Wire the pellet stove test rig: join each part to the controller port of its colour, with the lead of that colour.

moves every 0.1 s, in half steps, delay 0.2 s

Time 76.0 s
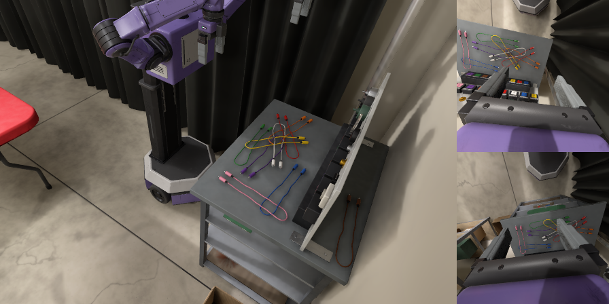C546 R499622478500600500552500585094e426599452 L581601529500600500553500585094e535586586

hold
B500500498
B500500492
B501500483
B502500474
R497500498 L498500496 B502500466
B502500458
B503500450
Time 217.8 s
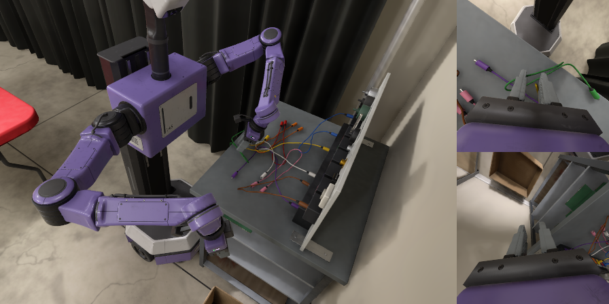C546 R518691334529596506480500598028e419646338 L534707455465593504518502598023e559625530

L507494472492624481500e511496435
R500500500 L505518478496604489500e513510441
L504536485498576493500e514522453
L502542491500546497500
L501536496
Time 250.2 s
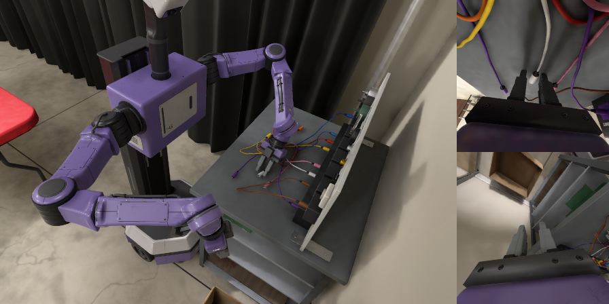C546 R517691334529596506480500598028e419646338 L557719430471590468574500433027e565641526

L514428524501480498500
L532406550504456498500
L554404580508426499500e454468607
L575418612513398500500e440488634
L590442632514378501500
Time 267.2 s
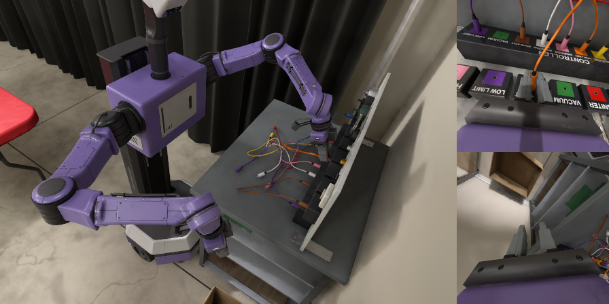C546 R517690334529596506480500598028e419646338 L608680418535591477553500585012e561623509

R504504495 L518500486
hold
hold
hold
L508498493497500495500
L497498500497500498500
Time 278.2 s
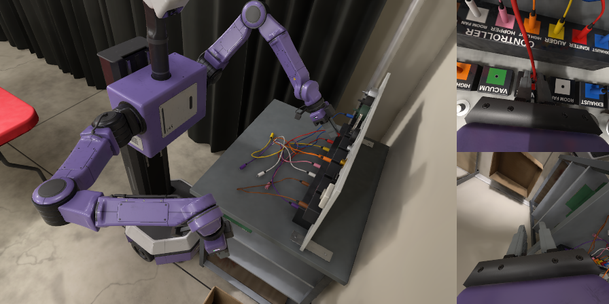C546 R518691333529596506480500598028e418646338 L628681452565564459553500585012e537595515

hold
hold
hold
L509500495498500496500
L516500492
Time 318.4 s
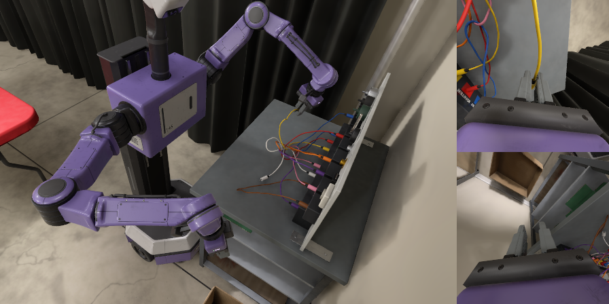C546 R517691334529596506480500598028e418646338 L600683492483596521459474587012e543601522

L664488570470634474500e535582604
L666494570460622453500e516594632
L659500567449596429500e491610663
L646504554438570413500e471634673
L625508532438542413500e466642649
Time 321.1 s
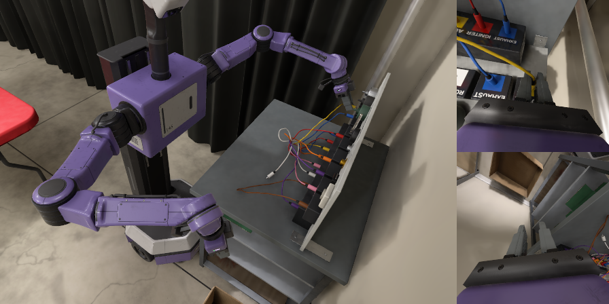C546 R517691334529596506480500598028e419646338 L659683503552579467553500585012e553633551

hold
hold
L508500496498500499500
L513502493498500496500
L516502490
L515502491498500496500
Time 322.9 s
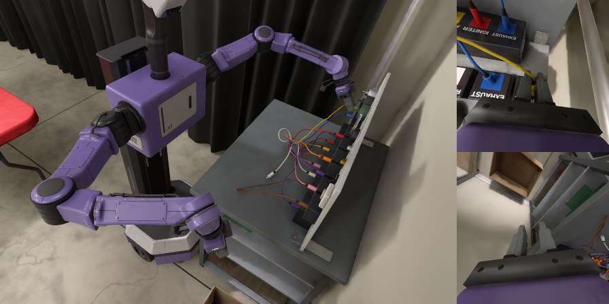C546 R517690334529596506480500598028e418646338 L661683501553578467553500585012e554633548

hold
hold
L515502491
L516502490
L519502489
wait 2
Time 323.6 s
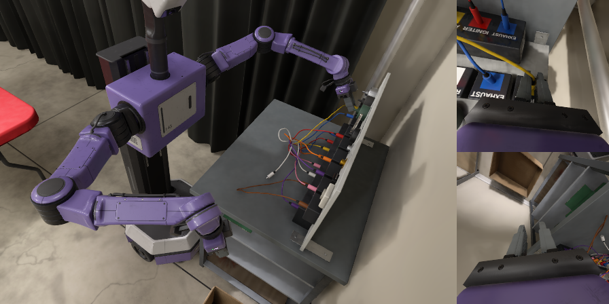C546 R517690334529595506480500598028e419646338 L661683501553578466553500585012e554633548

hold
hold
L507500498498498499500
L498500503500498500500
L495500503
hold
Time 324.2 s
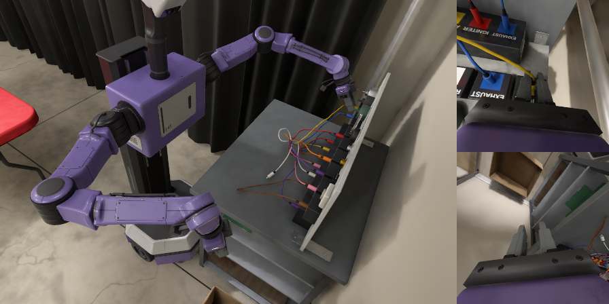C546 R517690334529595506480500598028e419646338 L661683501553578467553500585012e555633548

hold
hold
R500500500 L496500502
hold
hold
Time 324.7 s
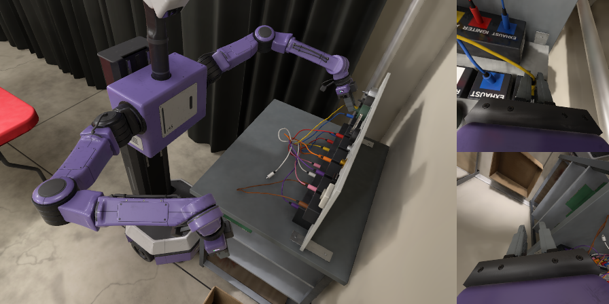C546 R518691333529596506480500598028e418646338 L661683501553578467553500585012e554632549

L496500502500500503515
hold
R497498500 L497498500
hold
L497498500
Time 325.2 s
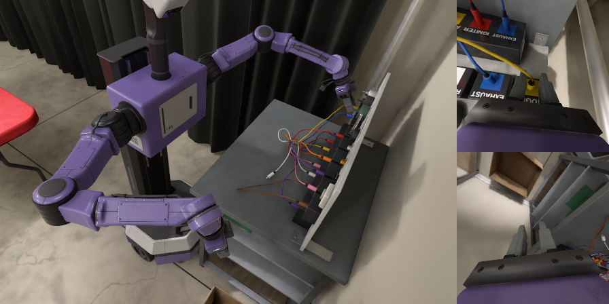C546 R518691334529596506480500598028e419646338 L661683502553578467552500585027e553632549

L481482508502502501500
L458462515502502504500
L422440512508506516500e464488543
L389432499515510530500e465474531
L364436469527516549500e481448492
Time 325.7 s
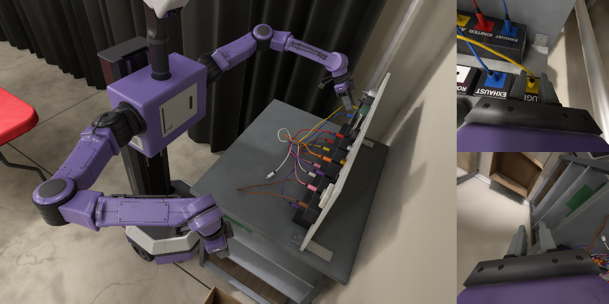C546 R518691334529596506480500598028e419646338 L656679503551580467553501585027e550631553

L352448439537524563500
L349464414546534572500
L352474396553544572500
L354480388555554566500
L360482384557564557500e522444349
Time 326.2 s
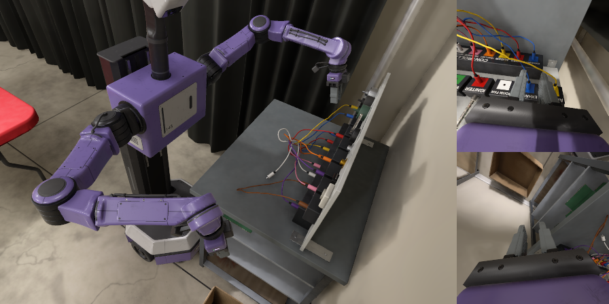C546 R517691334529596506480500598028e419646338 L633670495519596480563504578027e549622550

L361482385555576543500e509454362
L365480386552588531500e498460376
L370482387546600519500e486462398
L374488388539608508500e480464418
L380496385526614500500e483474444
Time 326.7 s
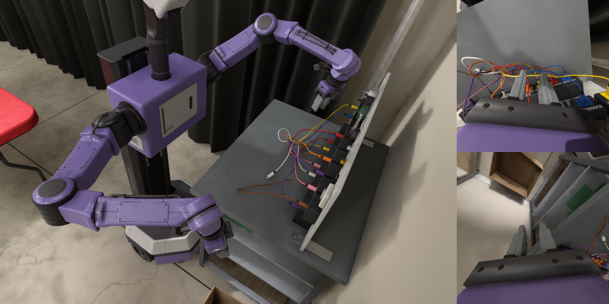C546 R518691334529596506480500598028e419646338 L604666472488597520592504538027e551609520

L383508380511618496500e490486464
L388528374494616498500e504506482
L394548373480614502500e522526492
L403576375471604511500e539550495
L412598382465594518500
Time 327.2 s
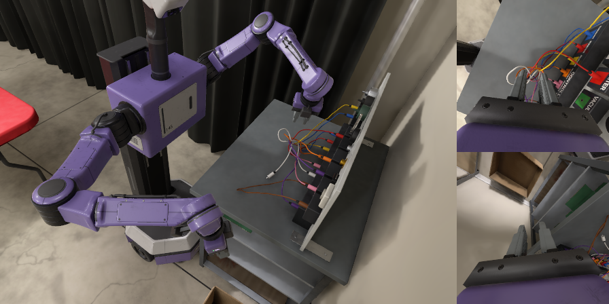C546 R517691333529596506480500598028e419646338 L584667452508595531596502471027e549606513

L425622398465578526500
L437632415466564530500
L454626436471546528500
L466608453476532524500e541580497
L479580471484520518500
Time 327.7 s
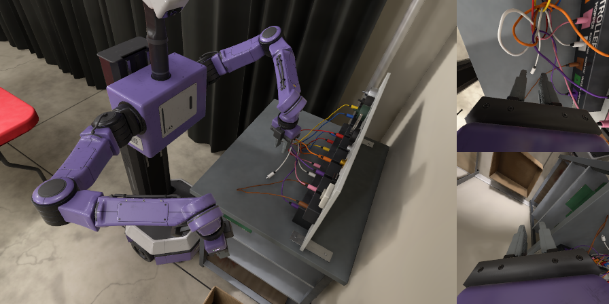C546 R517691334529596506480500598028e419646338 L569687431506600507565501424027e557617511

L488554483490510513500
L493532492494506508500
L497518495
hold
L500504500
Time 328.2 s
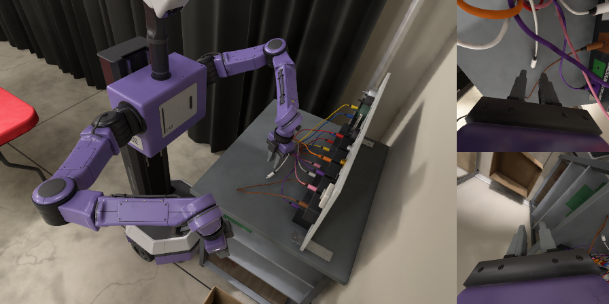C546 R518691334529596506480500598028e418646338 L565700426496600498555500417027e563628510

hold
hold
L505526504
L509552505501500498500
L514582508
L517596508e513544493
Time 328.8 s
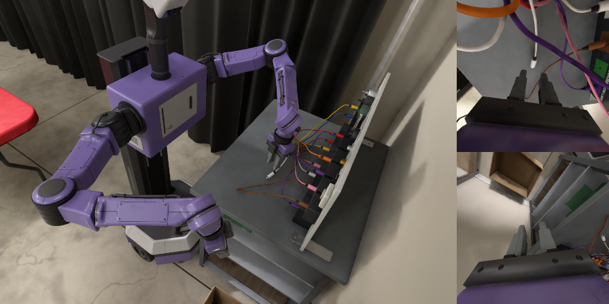C546 R517691334529596506480500598028e418646338 L565702426496600497555500417027e563629510

L512588507e514548496
L506572505e511540493
L503548502
L500528500
hold
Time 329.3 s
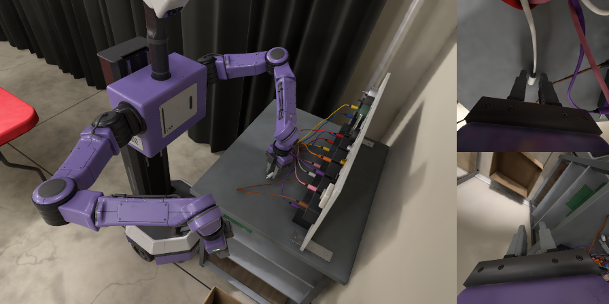C546 R518691334529596506480500598028e418646338 L568718427496600498555500417027e565636508

hold
hold
L499500502500502500473
hold
hold
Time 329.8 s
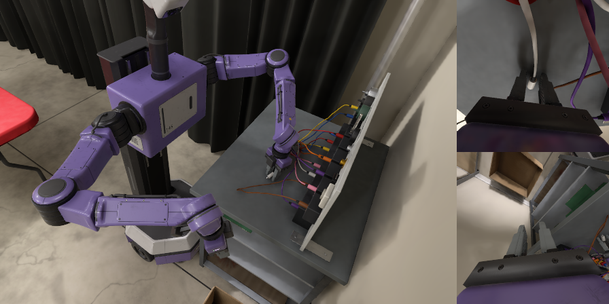C546 R517691334529596506480500598028e418646338 L568721427496600498555500416022e566638508

L500500500
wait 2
L480484500499492502500
L460464502498480503500
L436434513493456505500
L425412530491430508500e480438561
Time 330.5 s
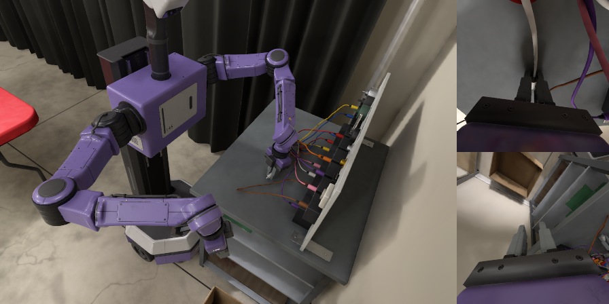C546 R518691334529596506480500598028e419646338 L567720427496600497556500417012e566638508

L433398556488402509500e471432595
L450394580488380506500e462434623
L477398604485358496500e450440654
L488494509497504498500e501502498 B500500500
L468494505487510494500 B500500500
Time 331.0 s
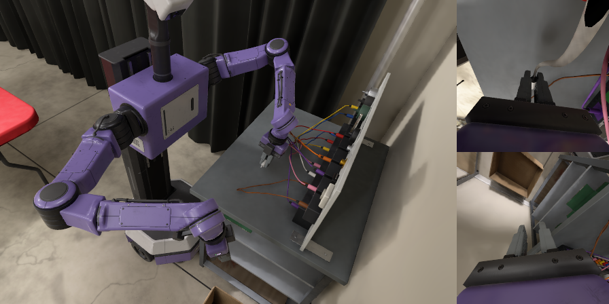C546 R519693331528596507480499598028e418646338 L560706432486599498583511446012e563629516

hold
L475496509
L483492509490500490500
hold
L512500497
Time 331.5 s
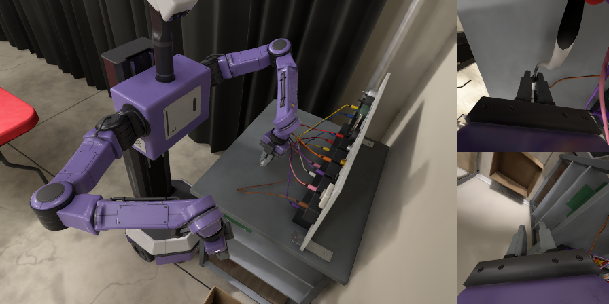C546 R517691333529595506480500598028e415646339 L556705432480598501575516436012e563628516

L515504497
R500498503 L507498501
L498494503
L499496502
R496496505 L503498500
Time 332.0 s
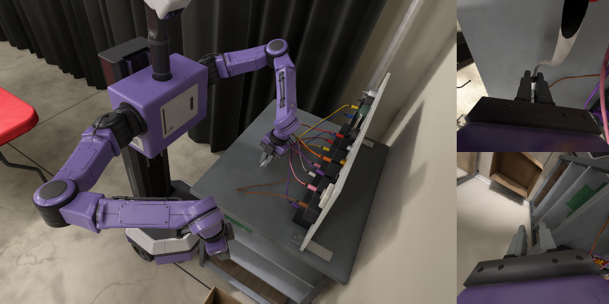C546 R518691333528596506480500598028e418646338 L557706432481598500576515437012e564630513

L504498501
L502498501
L500498500
hold
hold
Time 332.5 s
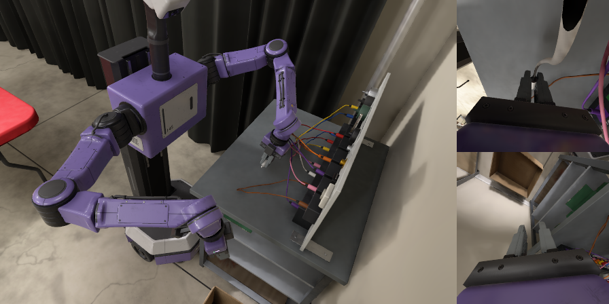C546 R517691333529596506480500598028e418646338 L558706431482598499577514438012e564630513

hold
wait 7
L517498501494502485500
L535498497493510477500
L551498494491516470500
L558496495494522469500
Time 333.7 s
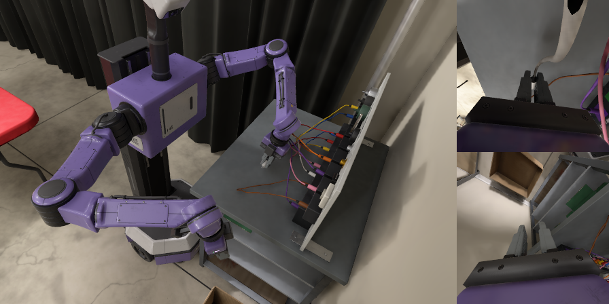C546 R517691333529596506480500598028e418646338 L560707430486599498577510436012e564630512

L560494499497524472500
L560490504503524477500
L557484512508522481500e499498502
L550478517511518483500
L542468518510514485500
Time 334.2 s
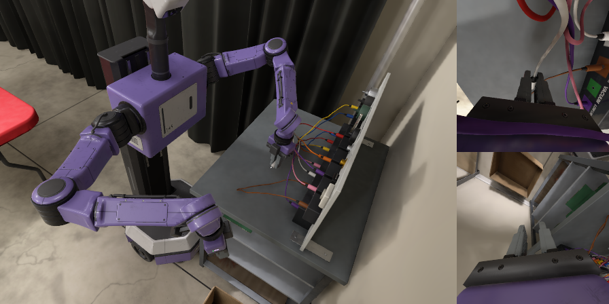C546 R517691333529596506480500598028e418646338 L569706430501600497568497427012e563629513

L533462516510508487500
L524462511509504489500
L515468510
L509476505504500495500
L505486504
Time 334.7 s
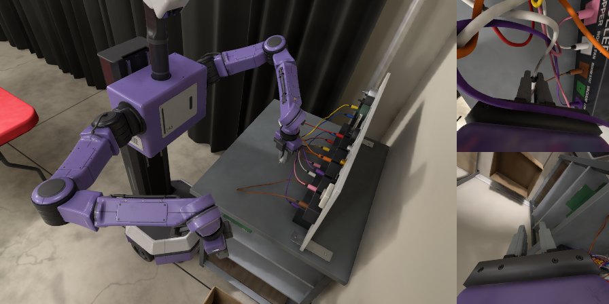C546 R517691333529596506480500598028e418646338 L577700433510599502562495422012e562627513

L503492502501500498500
hold
hold
hold
hold
hold
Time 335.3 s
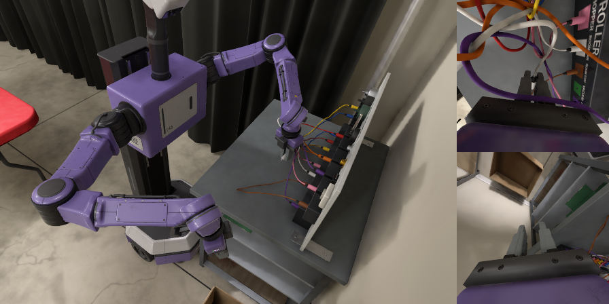C546 R517691333529596506480500598028e418646338 L578697433512599504562496422012e562625513

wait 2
L475492503500494503500
L449486506501484506500
L424478516499468507500e487474513
L410474531497450510500
L410472549496430512500
L421470565491412511500
L438470581489398511500e467470594
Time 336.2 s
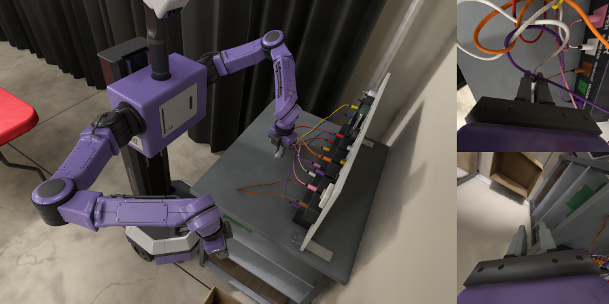C546 R517691333529596506480500598028e418646338 L569695435509600505571497430012e560621514

L457470591485386509500e462482616
L479472595482382506500e459498626
L498474593482384504500e455512628
L512478581483398502500
L519484566487416500500
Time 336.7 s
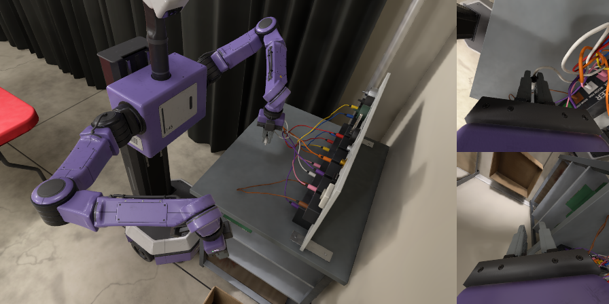C546 R517691333529596506480500598028e418646338 L557689451501600498600499495012e552616537

L517488546491440498500e477526561
L514492531496460499500e489524540
L509496517497478500500e499524524
L507496511498488499500e503522515
hold
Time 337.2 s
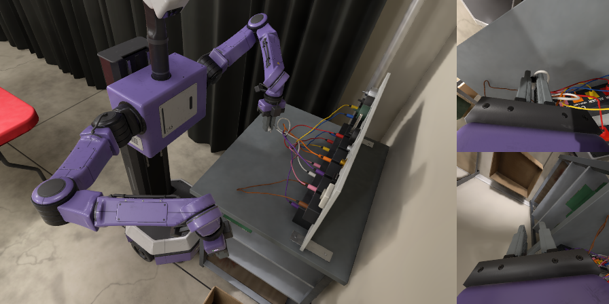C546 R517691333529596506480500598028e418646338 L560686462504600491592500540012e548620549

hold
L500500503500498500500
L500500500
hold
hold
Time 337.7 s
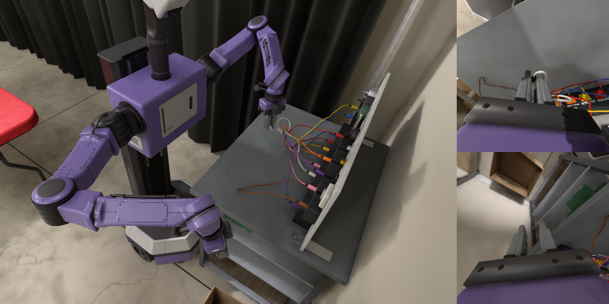C546 R517691333529596506480500598028e418646338 L561686463505599491590500545012e548623551

hold
Le508516503
Le515532504
Le520546503
Le522550502
Le519546502
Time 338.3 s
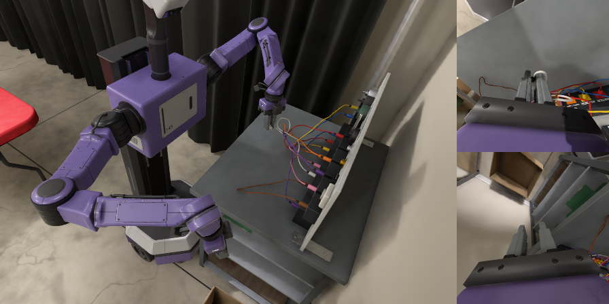C546 R517691333529596506480500598028e418646338 L561686463505599491589500545012e549625551

hold
hold
hold
hold
hold
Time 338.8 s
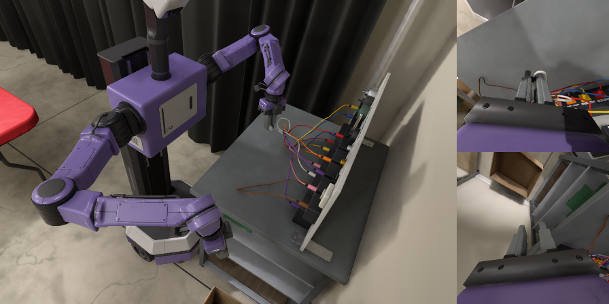C546 R517691333529596506480500598028e418646338 L561686463505599491589500545012e552632551

L506476505488496493500
L515452510474492487500
L530434524465482480500
L544434537463472479500
L559448551470460479500
L568464559476454481500
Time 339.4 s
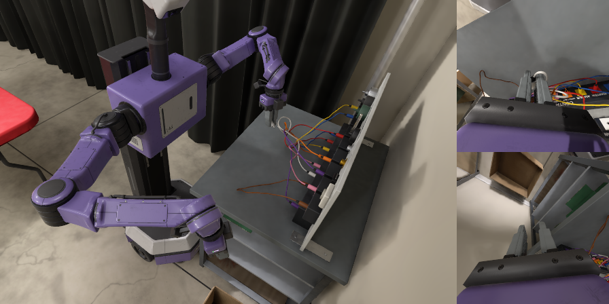C546 R517691333529596506480500598028e418646338 L563681464510598482588500548012e549636557

L575480564484448485500
L576490568487446487500
L580500573491442488500
R500498503 L581506574495440491500
L581512574497438490500
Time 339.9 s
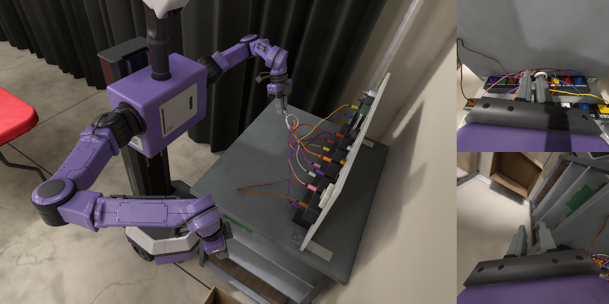C546 R517691333529596506480500598028e418646338 L575674474528592471571501570012e542650567

L581518572499438492500
L580522566501440493500
L574526561499444494500
L561522548501454496500
L546518536501466496500
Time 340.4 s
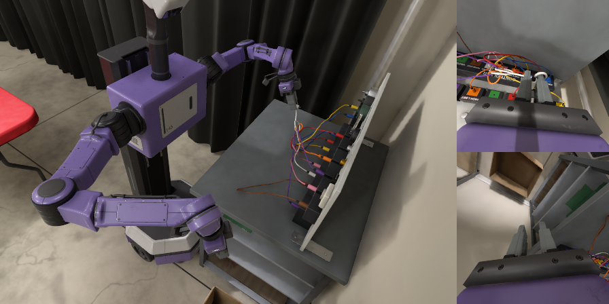C546 R517691333529596506480500598028e418646338 L592676488543589483535501593012e539657570

L530510524502478497500
L517506514501486498500
hold
L503502505
R499498502
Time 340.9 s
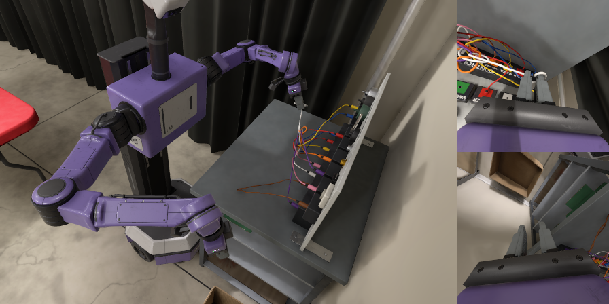C546 R517691333529596506480500598028e418646338 L599679493547588491517500598012e539657570

hold
hold
L520492490501508498500
R500500500 L542484479501518498500
L566480465500528500500
L580484453502534501500
